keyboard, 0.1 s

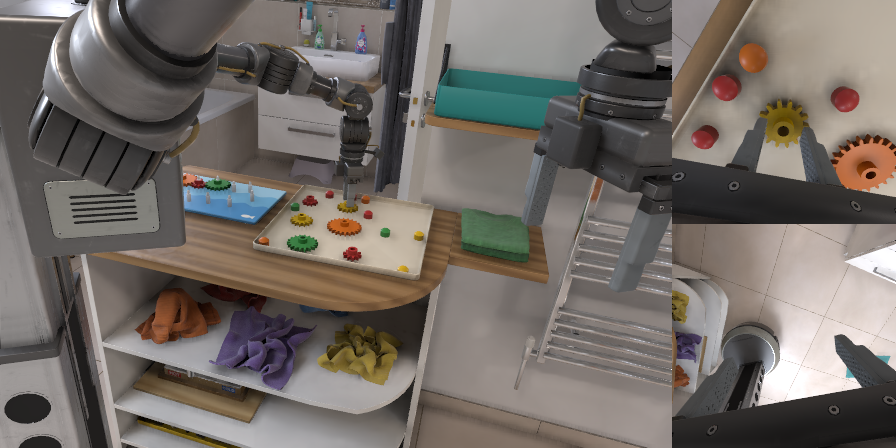R 233 205 400, 0 100 0, 28 0 -96, 110. L 74 583 1322, 0 100 0, 20 0 -98, 38. Base. Camera 619, 3 45 89, 100 -6 0

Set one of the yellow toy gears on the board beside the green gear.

L> f1 w1
